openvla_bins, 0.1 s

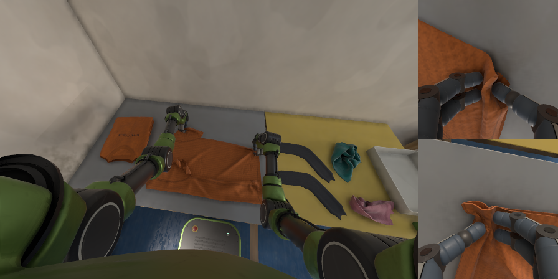R 301 75 958, 1 59 81, 11 80 -58, 9, tips 0 -12 141, 12 14 144, -12 14 144. L -177 -79 1061, -2 59 81, 31 -77 56, 11, tips 0 13 142, 12 -15 144, -12 -15 144. Base. Head 8 56. Camera 853, 0 -56 -83

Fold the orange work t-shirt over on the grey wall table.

128 129 128 128 128 128 57 128 127 129 128 128 128 128 128 128 128 128 128 127 128 128 68 128 128 128 128 128 128 128 128 128 128 128 128 128 128
